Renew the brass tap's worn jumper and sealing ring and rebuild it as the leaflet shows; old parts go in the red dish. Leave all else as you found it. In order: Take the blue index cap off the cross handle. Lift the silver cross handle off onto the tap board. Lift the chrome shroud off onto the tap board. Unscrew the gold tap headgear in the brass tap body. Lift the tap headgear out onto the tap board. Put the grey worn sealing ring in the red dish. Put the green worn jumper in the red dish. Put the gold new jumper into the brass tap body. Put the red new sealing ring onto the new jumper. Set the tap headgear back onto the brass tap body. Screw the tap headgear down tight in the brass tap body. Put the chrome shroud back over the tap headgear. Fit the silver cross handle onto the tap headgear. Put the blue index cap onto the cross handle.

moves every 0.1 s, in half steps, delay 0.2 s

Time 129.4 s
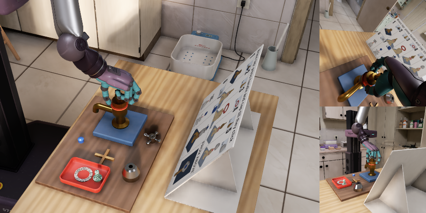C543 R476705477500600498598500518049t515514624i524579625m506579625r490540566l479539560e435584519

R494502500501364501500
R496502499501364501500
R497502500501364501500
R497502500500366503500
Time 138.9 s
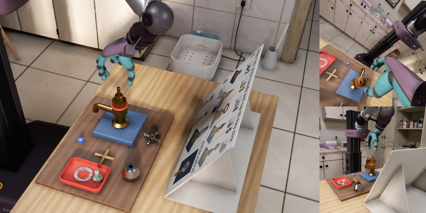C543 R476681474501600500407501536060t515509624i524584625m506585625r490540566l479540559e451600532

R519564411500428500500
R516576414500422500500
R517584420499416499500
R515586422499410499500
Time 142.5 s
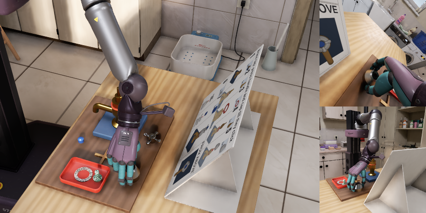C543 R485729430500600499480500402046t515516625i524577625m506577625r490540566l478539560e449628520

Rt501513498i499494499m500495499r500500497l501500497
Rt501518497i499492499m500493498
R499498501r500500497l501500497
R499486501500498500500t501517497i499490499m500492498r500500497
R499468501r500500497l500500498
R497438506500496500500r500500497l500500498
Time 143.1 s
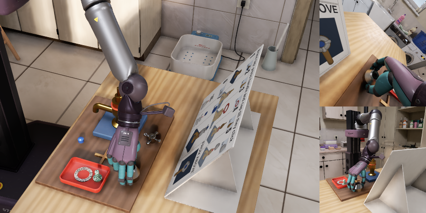C543 R485729430500600499480500402043t515518624i524577625m506576625r490540563l479540557e449628520

R496414513500494500500r500500497l500500498
R493396529500490500500
R488390543500490500500r500501497l500501498
R485392560501490501500
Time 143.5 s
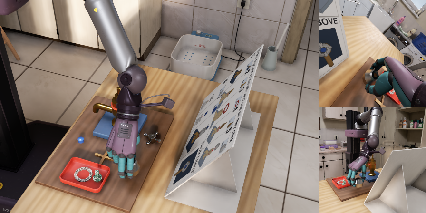C543 R485720431500600499482500402043t515518624i524576625m506576625r490540560l479540554e450619522

R482398573501490501500
R479410587501490501500r500501499l500501499
R476422597500490500500
R475434607500492500500
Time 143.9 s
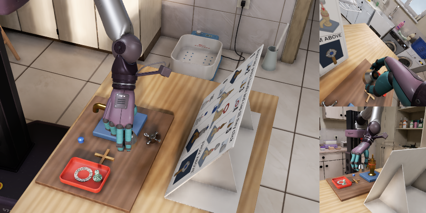C543 R483702440500600500488500401043t515518624i524576625m506576625r490540557l479541552e450599531

R473446611500492500500r499501499l500501499
R473458614501490501500
R473472611501490501500
R477492596501492501500
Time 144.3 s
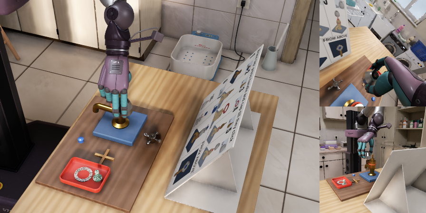C543 R479689458501600499494499400043t515518624i524576625m506576625r490541556l478542551e447582547

R482508573500494500500
R489512541
R494508519
hold
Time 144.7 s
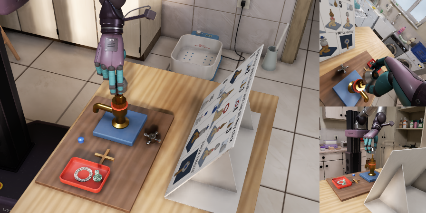C543 R476686475500600499499499400043t515518624i524576625m506576625r490542556l478542551e444575561

hold
R499504501
R499508501
R499520501
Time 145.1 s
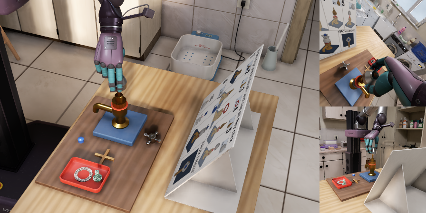C543 R475687477500600499500499400043t515518624i524576625m506576625r490542556l478542551e444575563

R499532501
R497542500
R497546500
R497548500
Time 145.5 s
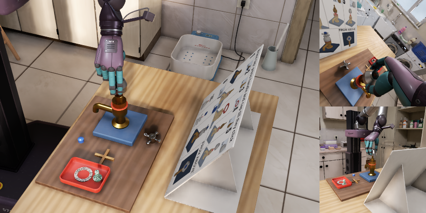C543 R475691478500600500500500400043t515518624i524576625m506576625r490542556l478542551e446577563

R497548500
R499546499
R500542500
R499534501
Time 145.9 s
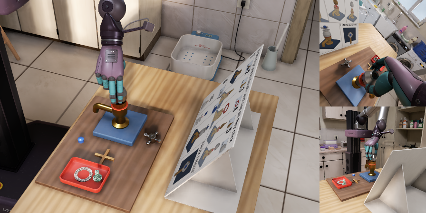C543 R475698477500600500500500400043t515518624i524576625m506576625r490542556l478542551e449583562

R499524501
hold
hold
hold
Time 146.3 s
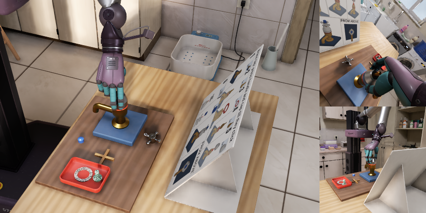C543 R475704478500600500500500400043t515518624i524576625m506576625r490542556l478542551e452588561

Rt502513498i499493499m500494499r500501500
Rt501504500i500498500m500498500
Rt500499500i500501500m500501500r500499500
Rt499497500i500503500m500503500r500499500
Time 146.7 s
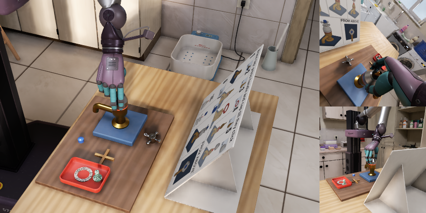C543 R475705478500600500500500400043t515517624i524576625m506576625r490542556l478542551e452588561

R497502500t499495500i500505500m500505500
Rt500494500i500506500m500507500r500500503l500498503
Ri500504500m500505500r500499504l501497505
Rt500498500m500502500r500499507l500499503
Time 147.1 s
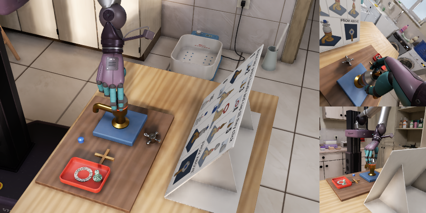C543 R475705478500600500500500400050t515514624i524580625m506579625r490541556l478542551e452588561

R499496499l501498503
R499474499l501498503
R499446499500498500500t500506500i500495500m500495500r500500504l501499505
R499414501500494500500t500505500r500500503
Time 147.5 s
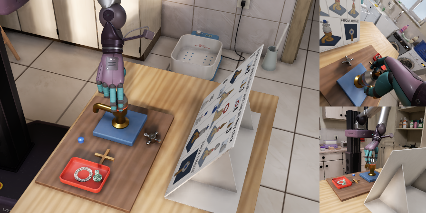C543 R475704477500600500500500400058t515510624i524583626m506583625r490540563l478539556e452588561

R499394501501490501500t500505500i500495500m500495500l500501502
R504382496501488501500t500504500i500495500m500495500
R514386488500488500500t500504500
R540422474500488500500t500500499i500499500m500500501
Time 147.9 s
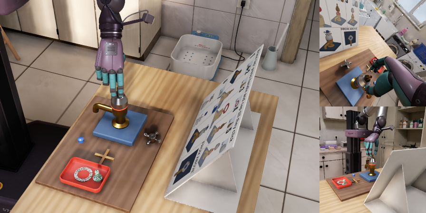C543 R475689478500600500504500400048t515515625i524578626m506578625r490540566l479539560e446578562

R565468462500488500500t500505499i499497499m500498499r500500499l500500499e492496452
R577526454500488500500t499500500i500499500m500499500r500500499l501500500e524538438
R573566453500488500500t500506500i500496500m500496499l500500499e541564437
R564596461501486499500t501512498i500494499m500494499r500500497l500500498e550584446
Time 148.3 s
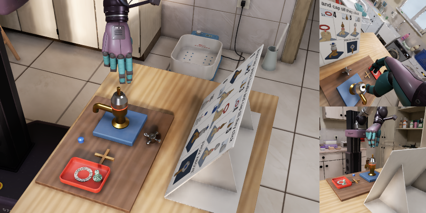C543 R483677473500600500511500401040t515519624i523574625m506575625r490540566l479539559e439569559

R555608467501486499500t500500501i500501500m500501500r500500501l500500501e550590451
R546616474500486497500t500496501l500500501e546594456
R537620477499488499500r500500502
R529622483499488499500t500497500
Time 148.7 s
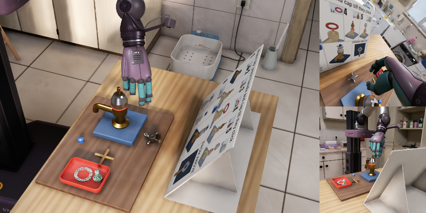C543 R494692466499600501519501402032t515524624i524572625m506572625r490540565l479539559e447581548

R524618486499488499500
R512602492500490497500
R506580497500492497500
R501548499
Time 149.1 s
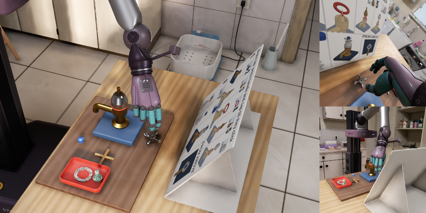C543 R499710463500600500525500403040t515520625i524574625m506575625r490540566l478539560e453598542

R500524500500498500500
hold
R497502500
hold
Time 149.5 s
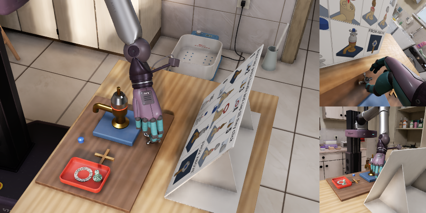C543 R500721463500600500528500404040t515519624i524574625m506575625r490540566l478539560e455606540

R497502500
R497516500500506500500
R496534502500512500500
R496544502500512500500
R497542500
R499528499
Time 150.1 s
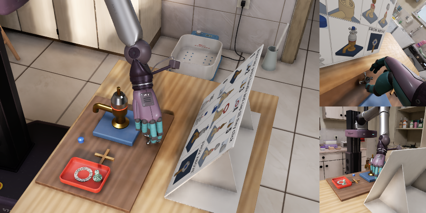C543 R500723463500600500526500403040t515519624i524574625m506575625r490540566l478539560e456609540

hold
hold
Rt500507500i500494500m500495500
Rt500513500i500488500m500489500
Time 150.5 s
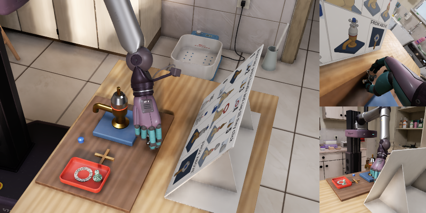C543 R500729462500600500522500403040t515519624i524574625m506575625r490540566l478539560e457614541

Ri500488500m500489500
Rt500501500i500500499m500501500
Rt501506498i499500499m500501499r500500498l501500498
Rt501508497m500500498r500500497
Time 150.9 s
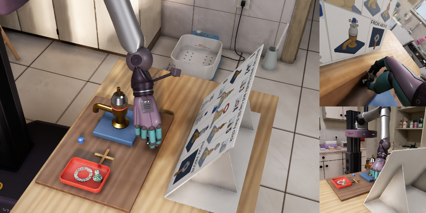C543 R500729462500600500522500403026t515526625i524567626m506568626r490540566l478539560e457614541

R497498500t501509498i499496500m500495499r500500497l501500497
R497486500i500494499r500500497
R499466501499498499500t500506499m499494499r500500497l501500497
R497438503499494499500i500496499r500500497
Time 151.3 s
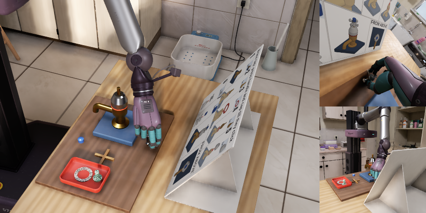C543 R500729462500600500522500403026t515528624i523569625m507570625r490540564l479539558e457614541

R493414505500490500500t500508498r500500497l500500498
R485394508500486500500
R476384511500486500500r500501498l500501498
R465380517500486500500
